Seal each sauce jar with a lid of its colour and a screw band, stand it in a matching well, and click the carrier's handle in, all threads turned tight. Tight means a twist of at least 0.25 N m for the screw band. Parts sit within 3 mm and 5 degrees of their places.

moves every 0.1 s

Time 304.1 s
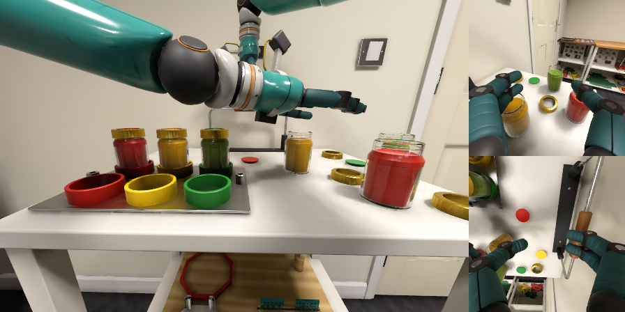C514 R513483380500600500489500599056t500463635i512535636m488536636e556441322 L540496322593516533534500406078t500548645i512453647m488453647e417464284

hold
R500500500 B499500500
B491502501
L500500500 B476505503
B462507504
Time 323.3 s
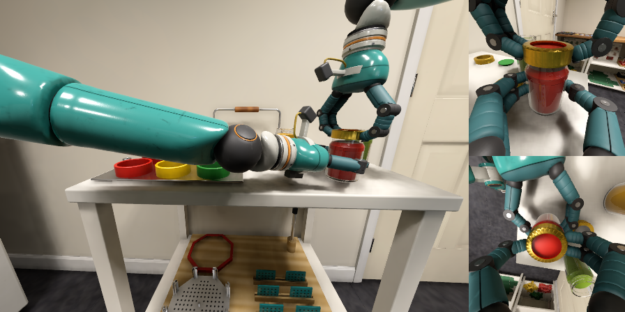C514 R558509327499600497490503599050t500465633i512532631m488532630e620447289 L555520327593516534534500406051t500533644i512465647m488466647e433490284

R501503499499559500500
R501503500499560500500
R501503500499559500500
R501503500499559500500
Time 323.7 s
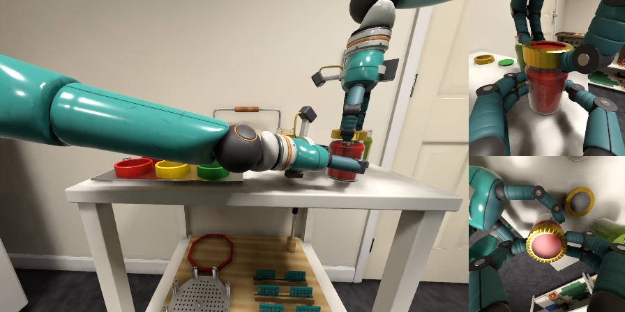C514 R558509327497600499569503572050t500465633i512532631m488532630e621446287 L555520327593516534534500406051t500533645i512465647m488466647e433490284

R501503500499559500500
R501503500499559500500
R500503500499555500500
R500503500499536501500
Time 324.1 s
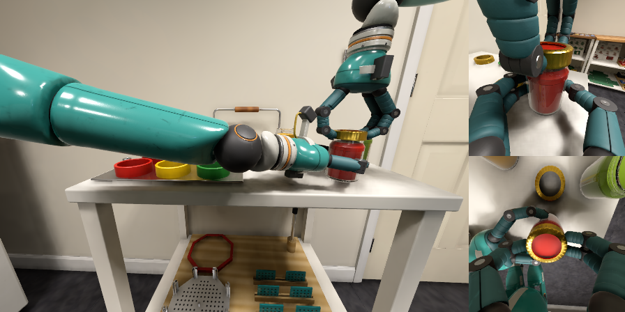C514 R558510327498600501600502496050t500465633i512532631m488532630e622446287 L555520327593516534534500406051t500533644i512465647m488465647e433490284

hold
R501502500500503500500
hold
hold
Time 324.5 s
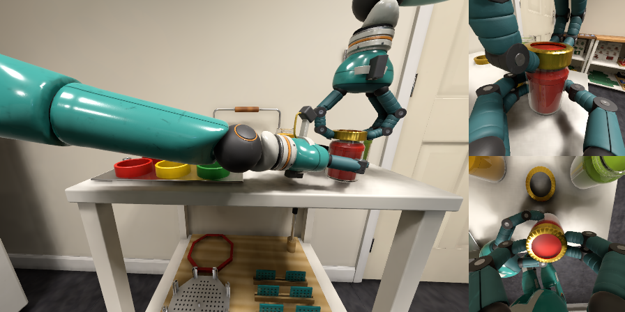C514 R558510327498600502599502484050t500465633i512532631m488532630e622446287 L555520327593516534534500406051t500533645i512465647m488466647e433490284

R501501500t500510496i500495500m500494499
R501500500499500499500t500503499i500498500m500498500
R501498500499500498500t500499501i500501501m500501501
R500496500499496498500t500498503i500502503m500502503
R500495500500477499500t500497505i500503505m500503505
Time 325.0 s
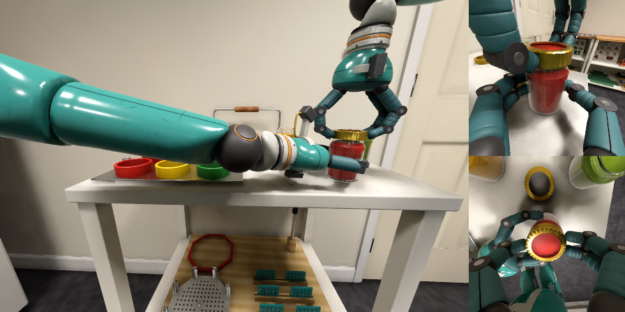C514 R558509327500600500599500487054t500462634i512533632m488533632e621447288 L555520326593516534534500406051t500533645i512465647m488466647e433490284

R500496500500455500500t500497506i500504507m500504507
R500498500500445500500t500494507i500506509m500506509
R500499500500443500500t500498504m500505507
R500500500500442500500
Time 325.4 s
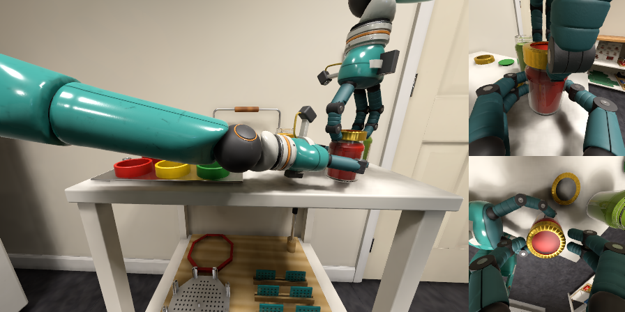C514 R558508327500600500582500557066t500457642i512540642m488540641e621447288 L555520327593516534534500406051t500533645i512465647m488466647e433490284

R500500500501442500500t500502499i500501501
R499500500501443500500
R500500500500442500500
R500500500500442500500t500499500
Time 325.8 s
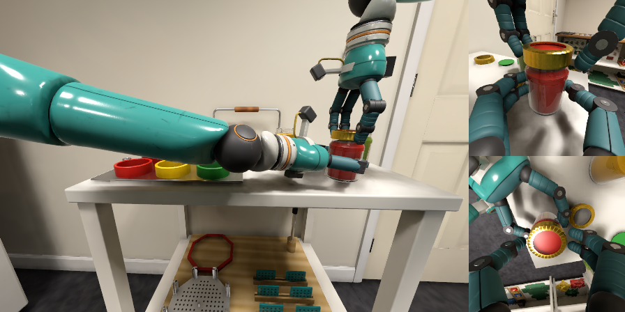C514 R558508327501600500511500599065t500459641i512541643m488541642e621447288 L555520327593516534534500406051t500533645i512465647m488466647e433490284

R500500500500443500500
R500500500500443500500
R500500500500442500500
R500500500500442500500
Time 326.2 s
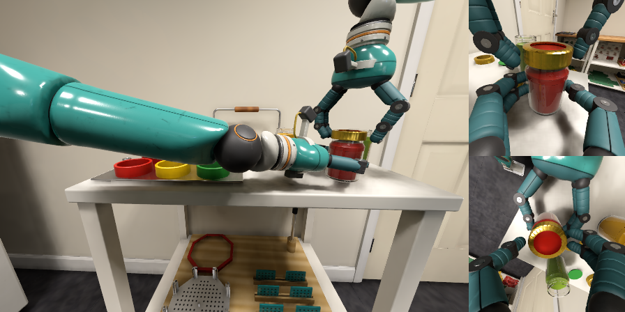C514 R558507327501600500433500574066t500458642i512541643m488541642e621447288 L555520327593516534534500406051t500533645i512465647m488466647e433490284

R500501500500442500500
R500500500500443500500e500497499
R500500500501443500500
R500499500501443501500
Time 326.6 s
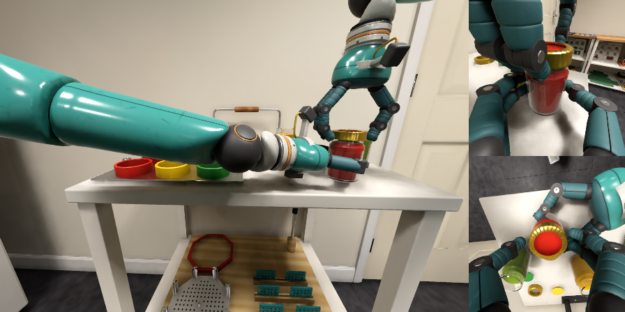C514 R558508327500600500400500498066t500458642i512541643m488541642e621447288 L555520327593516534534500406051t500533645i512465647m488466647e433490284

R500500500500442500500
R500500501500442500500
R500501500500442500500
R500500500501443500500
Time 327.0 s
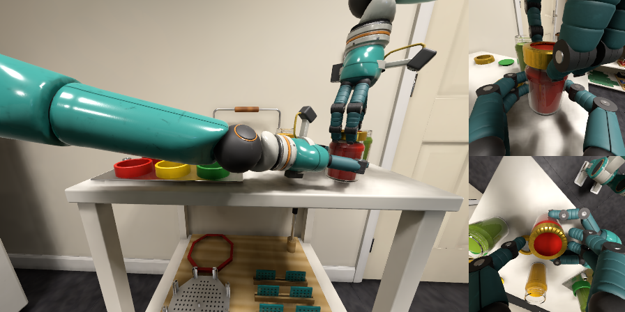C514 R558508327500600500436500423066t500458642i512541643m488541642e621447288 L555520327593516534534500406051t500533645i512465647m488466647e433490284

R500500500501443500500
R500500500500442500500
R499500500500446500500
R499500500500467500500 Lt500460483m500536487
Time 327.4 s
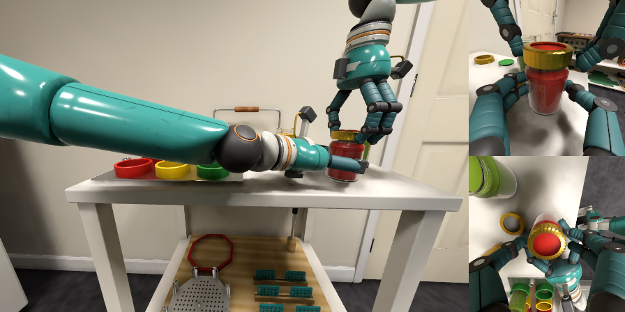C514 R558508327500600500513500401066t500458642i512541643m488541642e621447288 L555520327593516534534500406051t500533645i512465647m488466647e433490284

R500500500500487500500
hold
hold
R500501500t500502497i500496494m500496494
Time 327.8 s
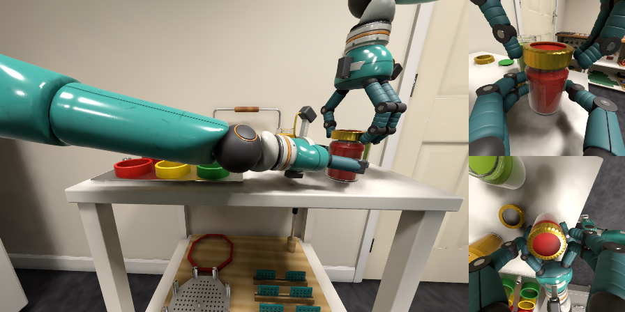C514 R558508327500600500525500403066t500458642i512541643m488541642e621448288 L555520327593516534534500406051t500533645i512465647m488466647e433490284

R500502500t500508492i500488488m500488488
R500503500t500512488
R500503500i500497493m500496493
R500503500t500511497i500500501m500498501
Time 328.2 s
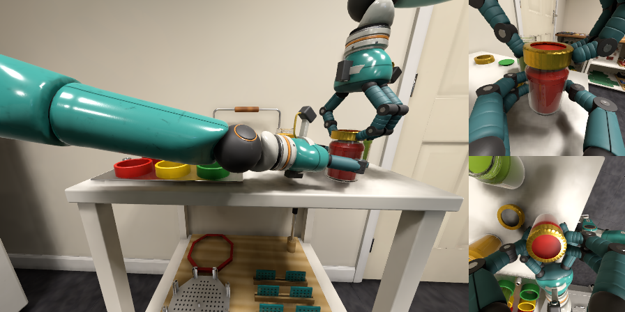C514 R558509327500600500524500403052t500465632i512533632m488534632e621448288 L555520327593516534534500406051t500533645i512465647m488466647e433490284

R500502500501504500500t500518500i500489499m500488499
R500501499500523500500t500527496i500479495m500477495
R500501499500544500500t500531492i500475492m500473491
R500502499499554500500t500531488i500475487m500474486
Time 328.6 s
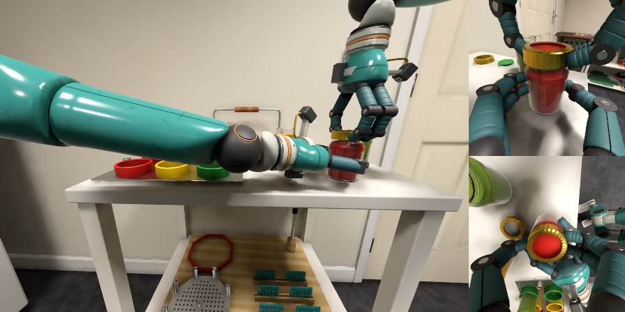C514 R558509327500600501482501402048t500467637i512531633m488532634e621448288 L555520326593516534534500406050t500533645i512465647m488466646e433490285

R500502500499556500500t500531482i500476486e499497500
R500503500499557500500
R500502500499557500500i500478489m500476488
R500501500498556501500t500530484i500480491m500478490
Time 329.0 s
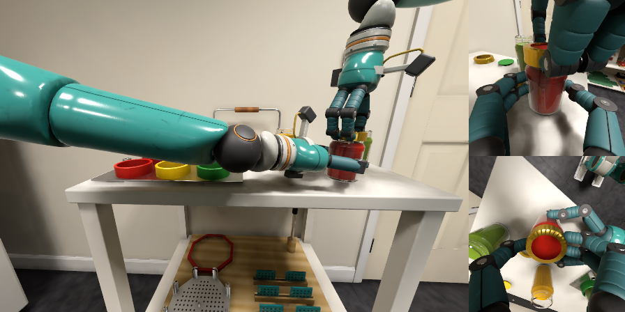C514 R558510327501600501415501447048t500466636i512530631m488531631e621447288 L555520327593516534534500406050t500533645i512465647m488466646e433491284

R500501501499556501500t500528486i500481492m500479491
R500501501499556500500t500529486i500480492
R500501500499556500500
R500500500499556501500t500528487
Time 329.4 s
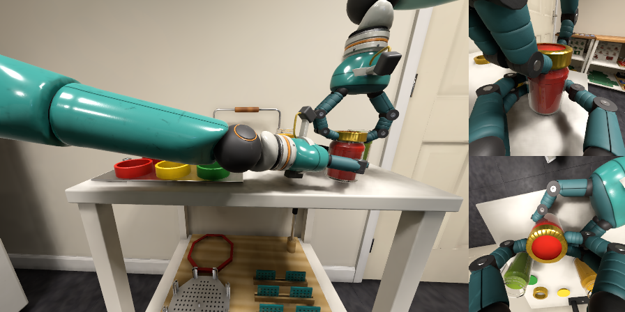C514 R558510327501600500404501527048t500466635i512531631m488532631e621448289 L555520327593516534534500406050t500533645i512465647m488466646e433491284

R501500501500556501500i500480492
R501500501500556500500
R500500500500556500500
R500501500500556500500
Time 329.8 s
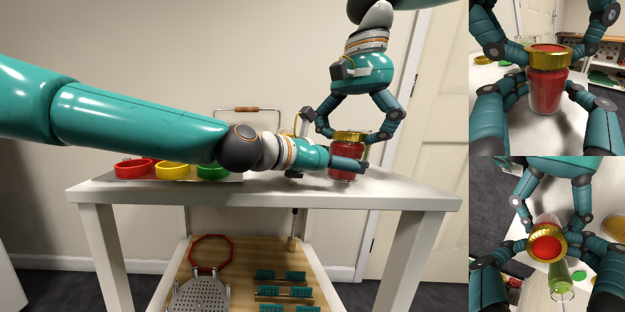C514 R558510327501600500454501589048t500466635i512531631m488532631e621448289 L555520326593516534534500406050t500533645i512466647m488466646e433490284

R500500501500556501500
R501500501500556501500
R501500500500556500500
R501500500500556500500
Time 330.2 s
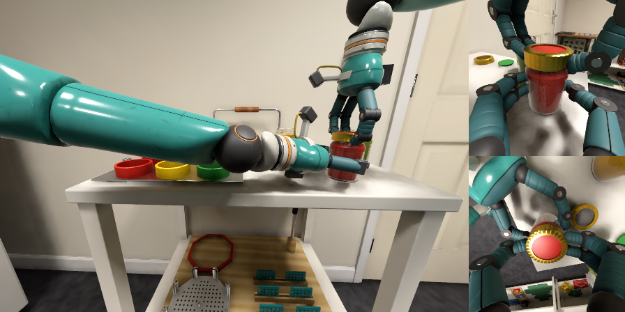C514 R558511327500600499534501594048t500466635i512531631m488532631e621448289 L555520326593516534534501406050t500533645i512466647m488466646e433490284

R501500500501555500500
R501500500501547499500
R501500500500536499500
R501500500500522500500
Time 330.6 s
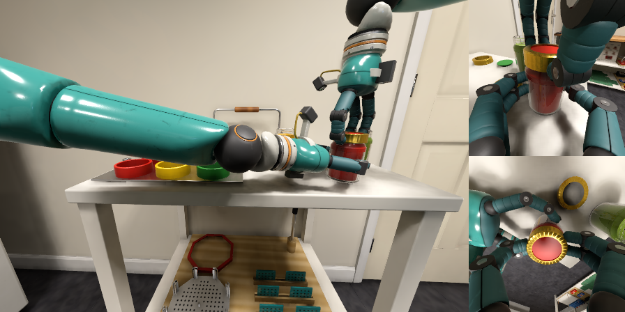C514 R558511327500600500582500558048t500466635i512530631m488532631e621448289 L555520326593516532533501406050t500533644i512465647m488465647e433491284

Ri500482493
Rt500526489i500483494m500479492
hold
Lt500469490i500528492m500529492
Lt500489498i500510498m500510498
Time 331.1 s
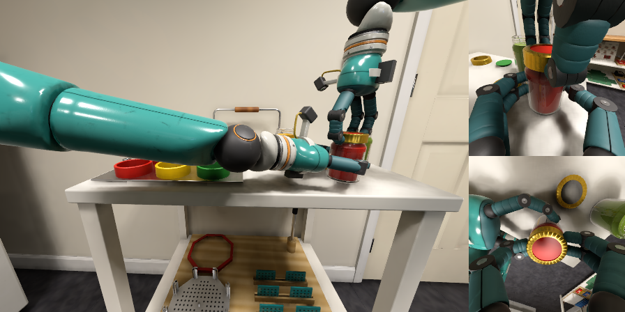C514 R558511327500600500583500556048t500466635i512530631m488532631e621448289 L555520326594516532532501405050t500533644i512465647m488465647e433492284

Lt500501500i500499500m500499500
Lt500502500i500498500m500498500
Lt500503500i500497500m500497500
Lt500503500i500496500m500496500
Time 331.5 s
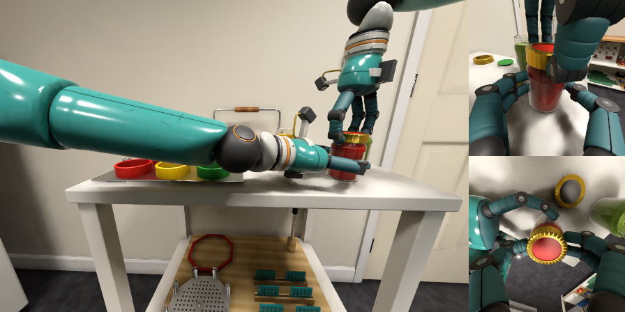C514 R558511327500600500584500554048t500466635i512530631m488532631e621448289 L555520326593516533534500406056t500536644i512463647m488462647e433491284

Lt500512501i500489500m500489500
Rt500527488 Lt500514501i500491500m500491500
Lt500510500m500494499
Lt500503500
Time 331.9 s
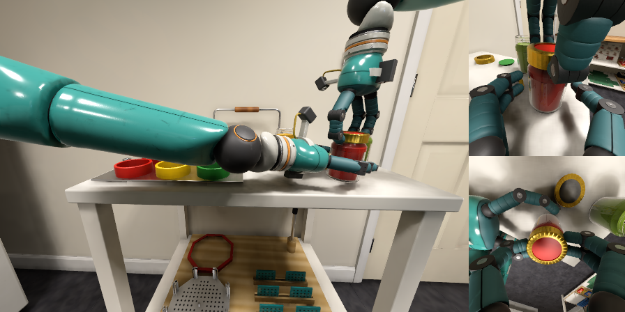C514 R558511327500600500584500554048t500466635i512530631m488532631e621448289 L555520327593516534534500406078t500549645i512454647m488454647e433491284

hold
hold
R500488500
R500474500
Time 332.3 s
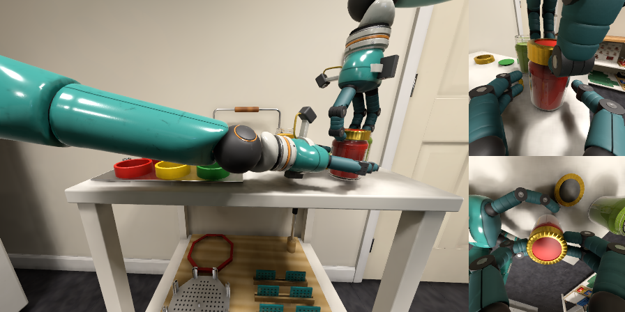C514 R558507327500600500584500554048t500466635i512530631m488532631e621448288 L555520327593516534534500406078t500548645i512454647m488453646e433491284

R500460500
R500451500
R499445500
R496444500
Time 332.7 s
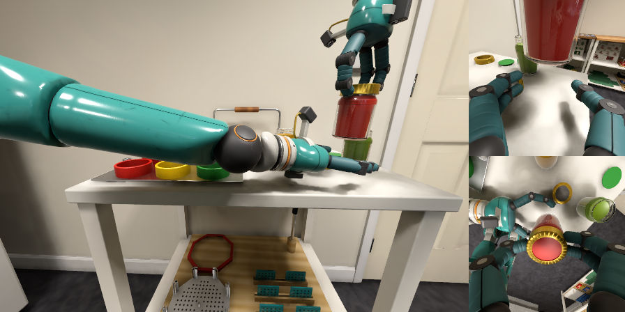C514 R558486327500600500584500554048t500466635i512530631m488532631e620446289 L555520327593516534534500406078t500548645i512454647m488453646e433491284

R487451500500499499500
R477460501
R462472501500498499500e467497535
R451481500500497500500e460488533
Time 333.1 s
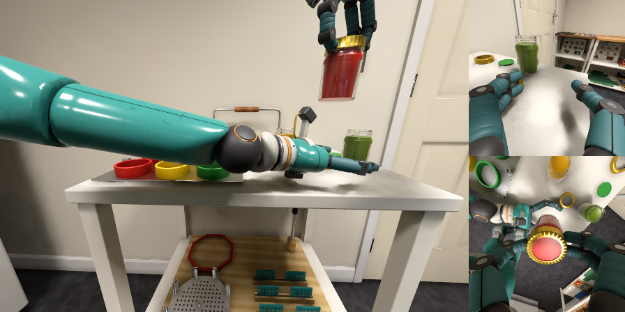C514 R545471327500600500583500556048t500466635i512530631m488532631e609445301 L555521327593516534534500406078t500548645i512454647m488453646e433491284

R443491500500496500500e457481528
R441499500500497500500e455478523
R440505501500497500500e454485522
R441508501500497500500e453490520
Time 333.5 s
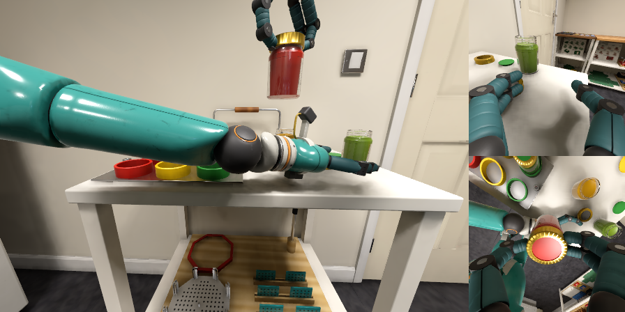C514 R520472328501600500580500560048t500466635i512530631m488532631e590438312 L555521327593516534534500406078t500548645i512454647m488453646e433491284

R441512501500497500500t500527487i500484495e452490516
R442514500501497501500e451495514
R442515500501496501500e449501513
R443517501500496501500e448506511
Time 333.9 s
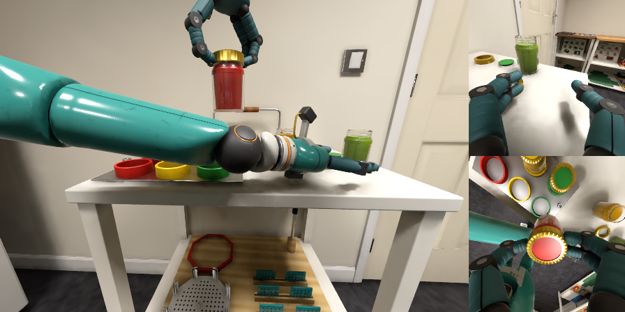C514 R495478328501600500577499564048t500466635i512530631m488533631e568436319 L555520326593516534534500406078t500548645i512454647m488453646e433491284

R444519501500497501500e448506507
R444521501500497501500
R444521501501497501500
R445523501501497500500
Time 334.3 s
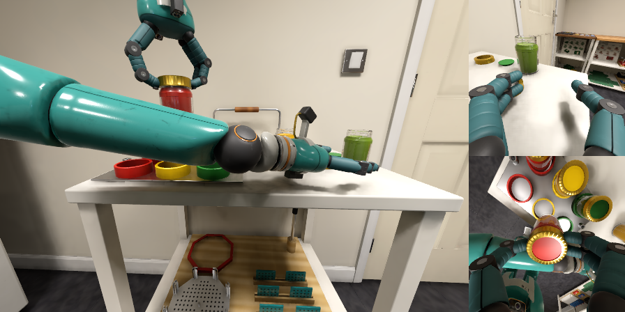C514 R471488329501600500574499567048t500466635i512530631m488533631e545440321 L555520327593516534534500406078t500548645i512454647m488453646e433491284

R448523500500497500500
R451523500500497501500
R461521501
R472518501501498501500
